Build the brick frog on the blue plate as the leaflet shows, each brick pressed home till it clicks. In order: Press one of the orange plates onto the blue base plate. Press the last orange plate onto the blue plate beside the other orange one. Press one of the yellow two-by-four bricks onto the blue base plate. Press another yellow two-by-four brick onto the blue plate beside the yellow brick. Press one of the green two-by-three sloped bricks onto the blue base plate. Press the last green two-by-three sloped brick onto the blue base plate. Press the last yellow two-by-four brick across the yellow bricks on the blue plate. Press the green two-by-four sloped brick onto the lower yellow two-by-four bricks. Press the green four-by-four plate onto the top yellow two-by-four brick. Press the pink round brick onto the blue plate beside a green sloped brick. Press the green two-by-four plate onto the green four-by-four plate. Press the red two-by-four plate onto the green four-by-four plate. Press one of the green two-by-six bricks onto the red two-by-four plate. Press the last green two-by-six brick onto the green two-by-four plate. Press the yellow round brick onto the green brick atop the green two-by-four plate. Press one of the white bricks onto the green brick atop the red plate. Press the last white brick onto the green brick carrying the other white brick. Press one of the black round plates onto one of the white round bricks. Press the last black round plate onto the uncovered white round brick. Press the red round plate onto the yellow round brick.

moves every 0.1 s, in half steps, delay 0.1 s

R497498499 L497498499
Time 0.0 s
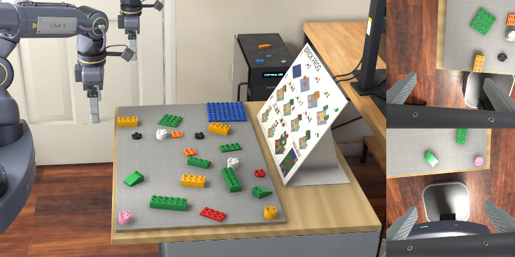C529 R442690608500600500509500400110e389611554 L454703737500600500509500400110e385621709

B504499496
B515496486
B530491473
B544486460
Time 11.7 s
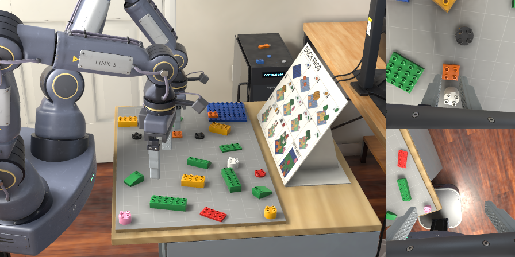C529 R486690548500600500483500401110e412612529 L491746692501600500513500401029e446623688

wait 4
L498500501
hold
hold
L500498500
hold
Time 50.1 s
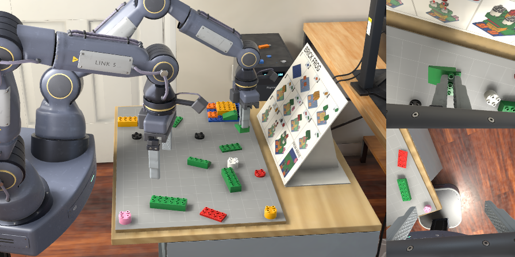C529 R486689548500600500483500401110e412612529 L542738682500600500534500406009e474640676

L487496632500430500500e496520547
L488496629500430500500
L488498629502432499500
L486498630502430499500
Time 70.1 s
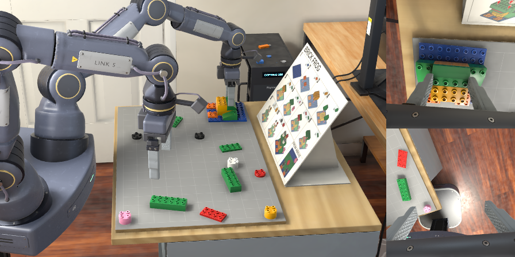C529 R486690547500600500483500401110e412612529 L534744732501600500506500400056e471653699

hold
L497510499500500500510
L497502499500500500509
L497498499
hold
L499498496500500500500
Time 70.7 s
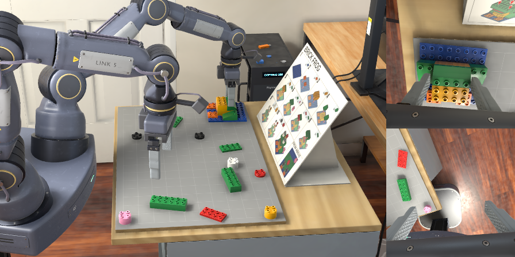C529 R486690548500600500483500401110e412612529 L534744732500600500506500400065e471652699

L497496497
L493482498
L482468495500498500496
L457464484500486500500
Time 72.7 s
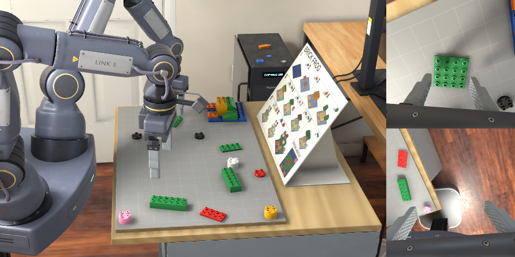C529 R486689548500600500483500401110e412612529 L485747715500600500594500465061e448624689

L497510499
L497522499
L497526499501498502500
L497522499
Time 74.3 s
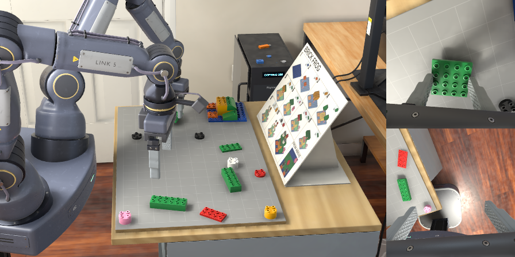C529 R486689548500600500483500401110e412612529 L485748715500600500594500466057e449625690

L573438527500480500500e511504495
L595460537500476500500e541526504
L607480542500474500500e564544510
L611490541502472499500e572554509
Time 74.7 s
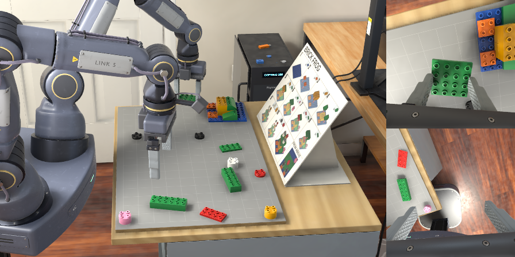C529 R486689548500600500483500401110e412612529 L502736722499600500598500481057e451626688

L607496540502472499500
L595500535501474497500
L569510527499478498500
L543520518499484498500
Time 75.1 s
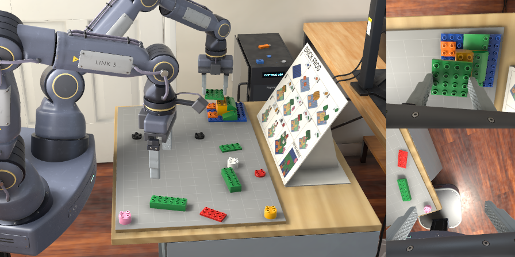C529 R486690548500600500483500401110e412612529 L523736730499600500600501500057e466638690

L521518508501490497500
L505508503
L497500499
hold
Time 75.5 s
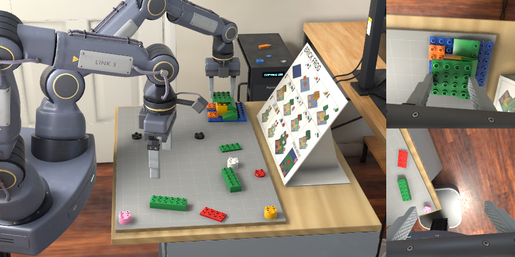C529 R486689548500600500483500401110e412612529 L527740731500600500600500506057e470644691

hold
hold
L499502498
L501506496
L501508496
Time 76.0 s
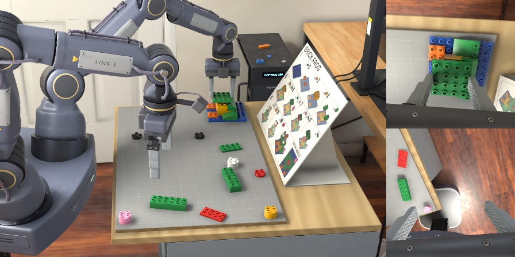C529 R486689548500600500483500401110e412612529 L527740731500600500600500506057e470644691

L499508498
L497512499
L497518499
L497524499
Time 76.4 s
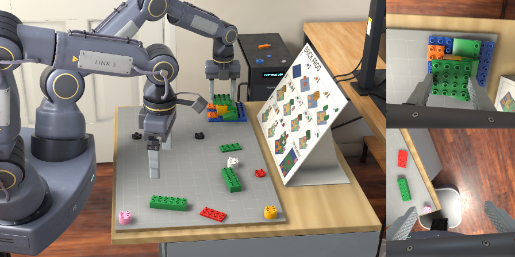C529 R486689548500600500483500401110e412612529 L527742731501600500600499506057e471645691

L497530499
L497532499499500503500
hold
hold
L497534499
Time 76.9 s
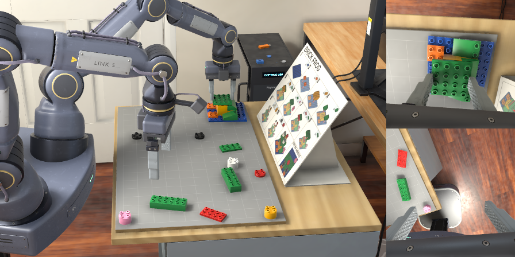C529 R486690547500600500483500401110e412612529 L527742731501600501600499506057e471646691

L497538499
hold
hold
L497516499499500503510
L497502499499500503509
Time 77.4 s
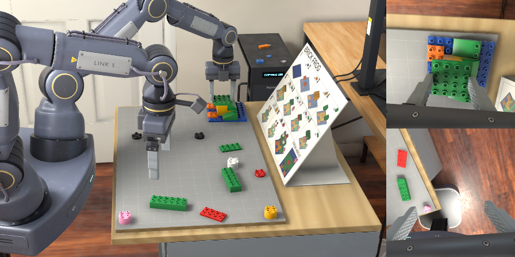C529 R486690547500600500483500401110e412612529 L527743731501600501600499506057e472646692

L497498499
hold
hold
L497494497
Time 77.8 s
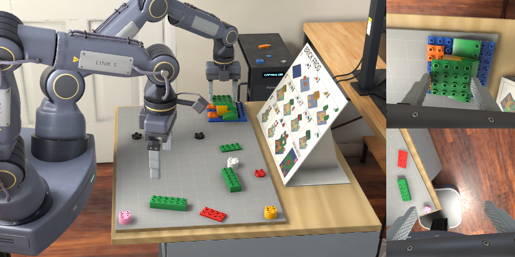C529 R486690548500600500483500401110e412612529 L528743731500600500600500506066e472646691

L493478490
L488464476500502500463
L474464443500508500500
L460476412500514500500
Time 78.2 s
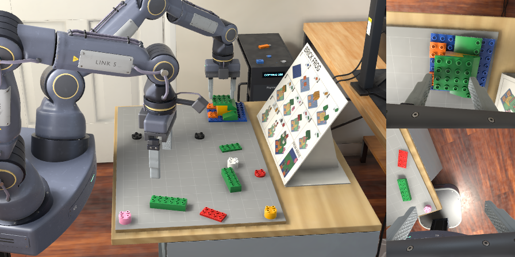C529 R486689548500600500483500401110e412612529 L526739729500600500600500505052e470643690

L450488392500522500500
L445496385500528500500
L444500381500530500500
L446500381500530500500
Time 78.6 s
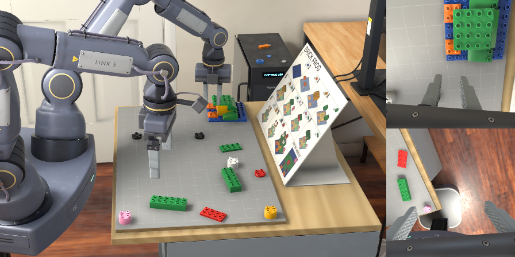C529 R486689548500600500483500401110e412612529 L517736709500600500600500491029e461629682

L446502381500530500500
L447504383500530500500
L444506381499530503500
L445504383499528503500
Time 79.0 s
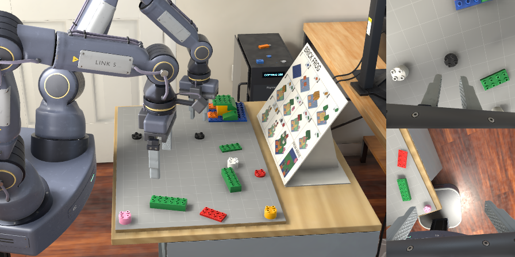C529 R486689548500600500483500401110e412612529 L506737684501600501595500469029e453621675

L445504383500530500500
L446504381500530500500
L446506381498530501500
L447506383498530501500
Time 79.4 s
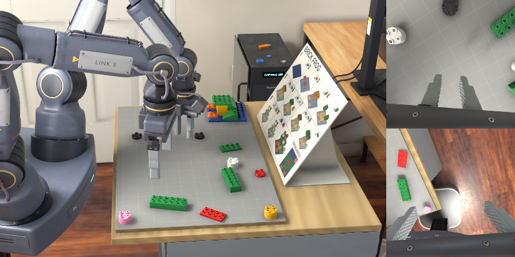C529 R486689547500600500483500401110e412612529 L495738659500600501586500450029e449617668

L445506383500530500500
L444504381500530500500
L444504381498530501500e507500448
L447506384498528501500e509502443
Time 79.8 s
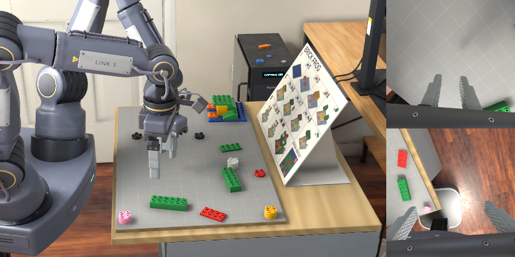C529 R486689547500600500483500401110e412612529 L484740634500600501573500432029e448615658

L447506384498528501500e506504433
L445506383500530500500e503508428
L445506383500530500500e502510426
L447506383498530501500e499512423
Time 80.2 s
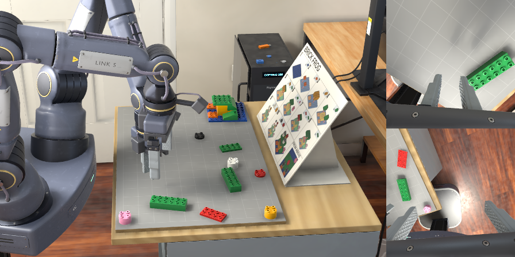C529 R486690547500600500483500401110e412612529 L473741610500600501558500418029e449616644

L449506390498530501500e498514425
L455508401498530501500
L466516425498524501500
L479524454498518501500
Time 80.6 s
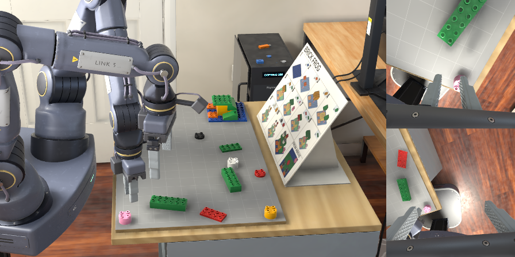C529 R486689547500600500483500401110e412612529 L463743587500600501538501408029e449619628

L489522478
L496512495500504500500
hold
hold
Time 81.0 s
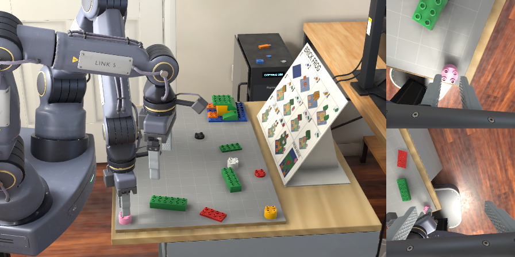C529 R486690547500600500483500401110e412612529 L460747581500600501530501405029e449622621

hold
hold
hold
L499500504
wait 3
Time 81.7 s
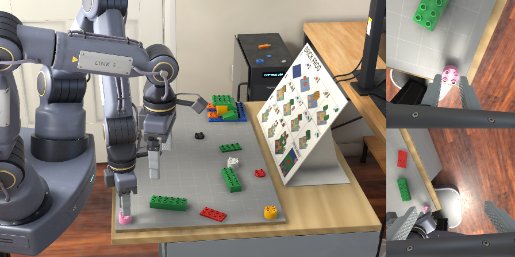C529 R486690547500600500483500401110e412612529 L460747581500600501530501405029e450622621

L496508501498518501500
L496516501498534501500
L497518503500528500500
L499514503499510498471
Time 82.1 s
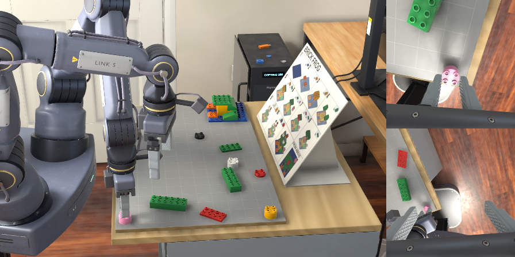C529 R486690547500600500483500401110e412612529 L460749581500600500519500402029e451623621

L498508501
L498502501500500500500
hold
hold
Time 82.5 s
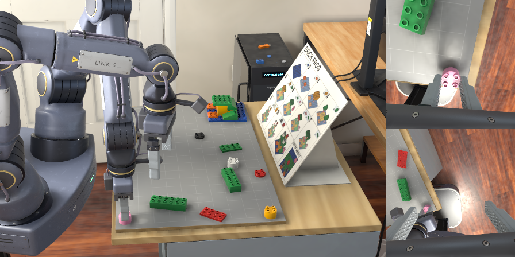C529 R486690547500600500483500401110e412612529 L460750581500600500514500401029e452624620

hold
L499496503
L499478503
L502456508
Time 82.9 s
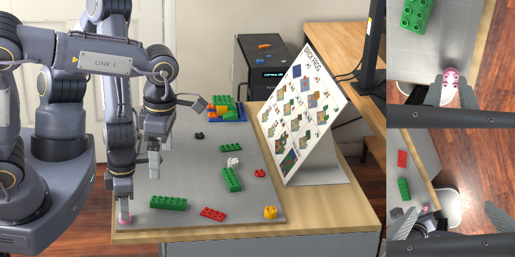C529 R486690547500600500483500401110e412612529 L460750581500600500514500401025e452624620

L518442532
L537444564
L554462592500502500500
L563480608
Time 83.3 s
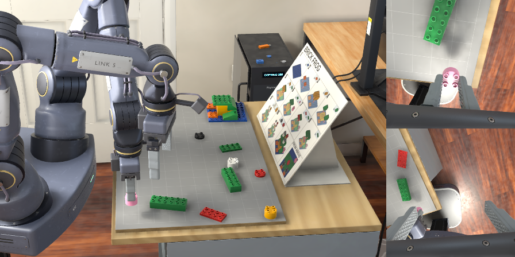C529 R486690547500600500483500401110e412612529 L465739590500600500514500401025e450619632

L567492613500502500500
L567492615
L567492613502502499500
L567492613502502499500
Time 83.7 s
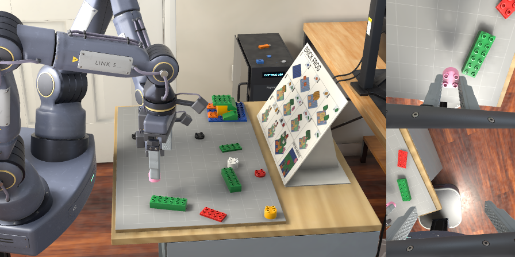C529 R486690547500600500483500401110e412612529 L479737613500600499513499401025e452617651

L566492611502502499500
L566492611
L567492613502502499500
L567492613500502500500
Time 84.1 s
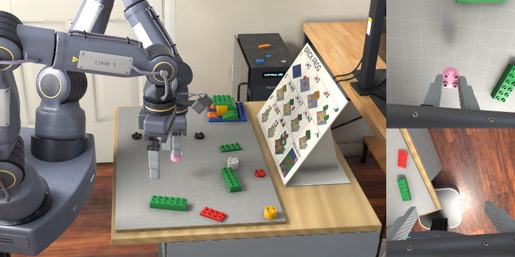C529 R486690547500600500483500401110e412612529 L494736637500600500511500401025e451618665

L566492611500502500500
L569492613
L569492613501502497500
L566492611501504497500
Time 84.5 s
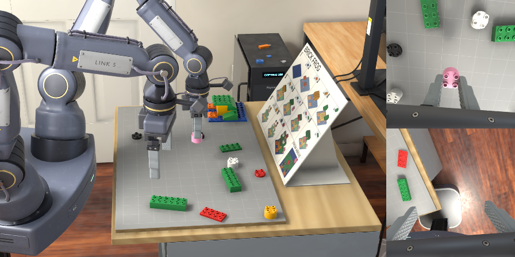C529 R486690547500600500483500401110e412612529 L508734660499600499510499401025e453621674

L567492613
L567492613500502500500
L566492611e533542538
L566490611502502499500
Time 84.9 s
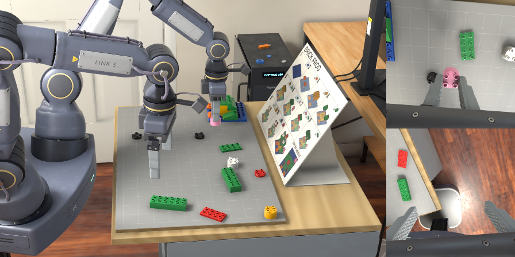C529 R486690547500600500483500401110e412612529 L522733684500600499508499400025e458626681

L566492611
L565492610502502499500
L564494606
L557498595501502497500
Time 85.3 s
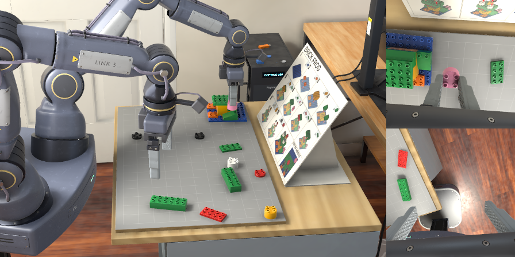C529 R486689548500600500483500401110e412612529 L536731707499600500507500400025e466637688

L543510570501502497500
L527518546
L513516521
L504508505
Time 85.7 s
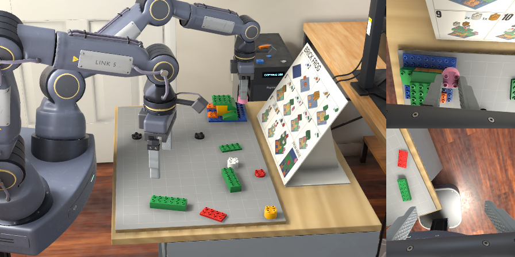C529 R486689548500600500483500401110e412612529 L544734720500600500506500400025e474651693

L499502498
hold
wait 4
L499496496
L498496494
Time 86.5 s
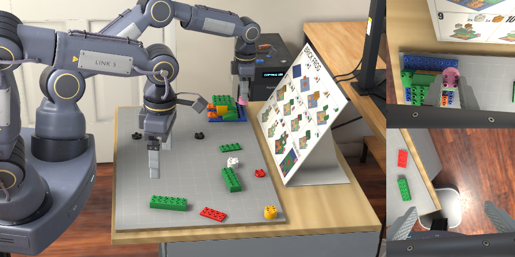C529 R486689548500600500483500401110e412612529 L544735721500600500506500400025e475652693

L497496497
hold
hold
L496528499
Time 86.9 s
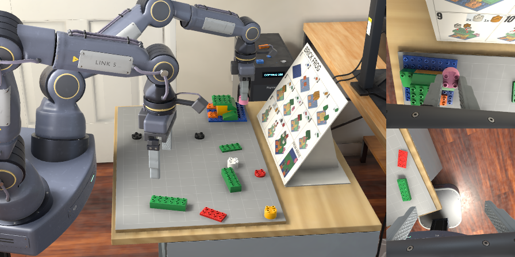C529 R486689548500600500483500401110e412612529 L544735720500600500506500400025e474652693

L496556499500502500500
L496564499
L498544501
L496524499
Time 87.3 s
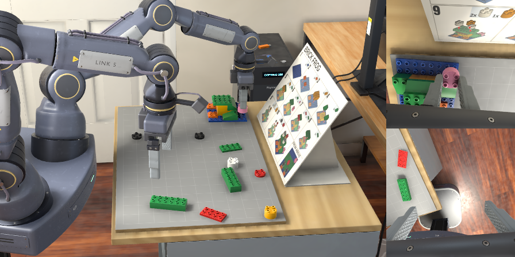C529 R486690548500600500483500401110e412612529 L544744720500600500505500400025e476656694

L494512500
hold
L496504499
L497510499
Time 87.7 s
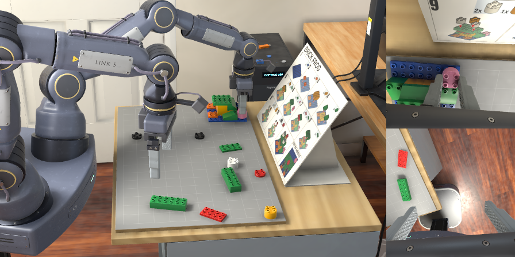C529 R486689548500600500483500401110e412612529 L543748720500600500505500400025e476657695

L497516499
L497516499
hold
hold
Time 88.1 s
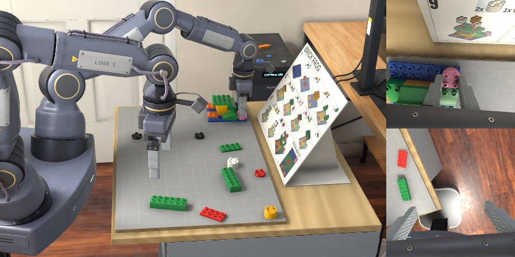C529 R486689547500600500483500401110e412612529 L543749720500600500505500400025e477657695

L497504499498500501510
L497500499498500501509
hold
L497498499500500500500
L498498501
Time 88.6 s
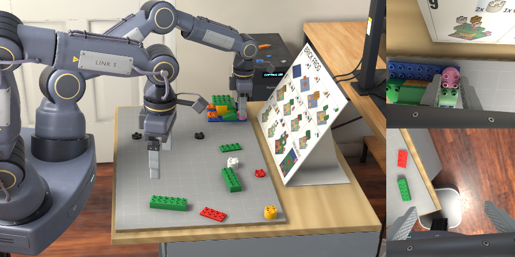C529 R486690548500600500483500401110e412612529 L543749720500600500505500400035e477658695

L500492500
L499474498
L498452492500500500495
L490436468
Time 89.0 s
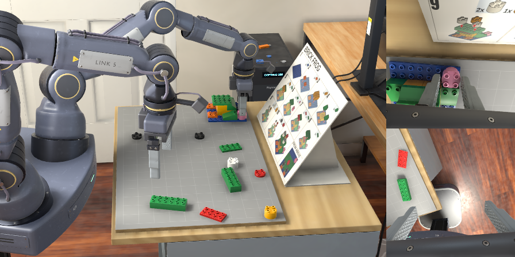C529 R486689548500600500483500401110e412612529 L544748721500600500505500400034e477657695

L483438438
L477460405500496500500
L473486385500490500500
L472506375500484500500
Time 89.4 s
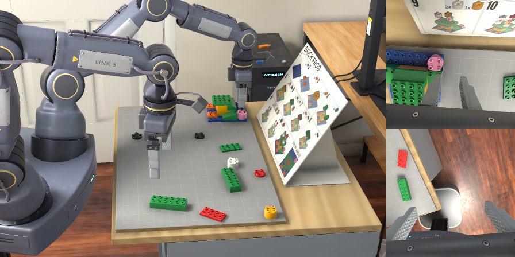C529 R486689548500600500483500401110e412612529 L541736709500600500506500400029e472645690

L470516375500480500500
L470524384500478500500
L474528397500480500500
L481534424498484501500
